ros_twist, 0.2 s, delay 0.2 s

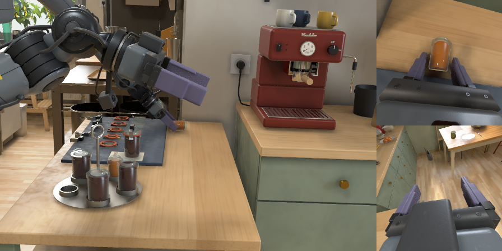R 527 -292 1172, 93 -9 -36, -10 -100 1, 94. L 481 702 822, 71 1 -71, 2 -100 0, 55. Base. Camera 494 -961 1302, 3 96 -28, 100 -1 4

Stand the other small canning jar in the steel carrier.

right_twist: {linear: {x: 0.000, y: 0.000, z: 0.000}, angular: {x: 0.00, y: 0.00, z: 0.00}}
right_gripper: {position: 0.094}
left_twist: {linear: {x: 0.000, y: 0.000, z: -0.003}, angular: {x: 0.00, y: 0.00, z: 0.00}}
left_gripper: {position: 0.055}
cmd_vel: {linear: {x: 0.000, y: 0.000}, angular: {z: 0.00}}
